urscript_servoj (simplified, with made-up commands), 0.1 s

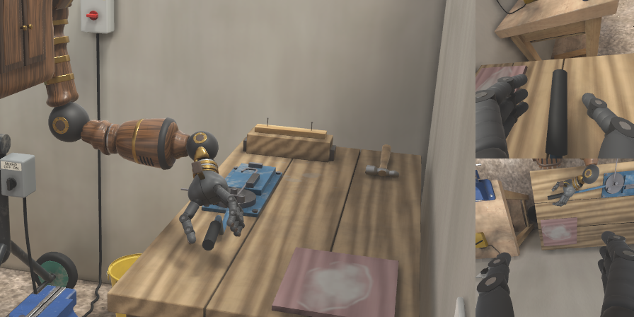R joints 112 -22 4 9 -114 -66, 667 22 637, 0 0 -100, 0 100 0, 126, tips 0 -75 145, 23 74 147, 0 74 147, -23 74 147. L joints 8 -4 83 49 -71 -11, 569 34 97, 33 -75 -57, -92 -13 -37, 79, tips 0 50 145, 23 -47 147, 0 -47 147, -23 -47 146. Torso joints 943. Camera 944 -1423 728, -21 93 -30, 97 23 4
right: servoj([1.9516, -0.3782, 0.0725, 0.1515, -1.9956, -1.1533])
right: rq_move(0)
right: set_thumb([0.000, -0.075, 0.145])
right: set_index([0.023, 0.074, 0.147])
right: set_middle([0.000, 0.074, 0.147])
right: set_ring([-0.023, 0.074, 0.147])
left: servoj([0.1324, -0.0654, 1.4566, 0.8495, -1.2366, -0.1967])
left: rq_move(95)
left: set_thumb([0.000, 0.050, 0.145])
left: set_index([0.023, -0.047, 0.147])
left: set_middle([0.000, -0.047, 0.147])
left: set_ring([-0.023, -0.047, 0.146])
set_torso([0.943])

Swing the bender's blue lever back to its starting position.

left: servoj([0.1152, -0.0426, 1.5648, 0.8537, -1.3038, -0.1309])
left: rq_move(94)
left: set_thumb([0.000, 0.049, 0.145])
left: set_middle([0.000, -0.048, 0.147])
left: set_ring([-0.023, -0.048, 0.146])
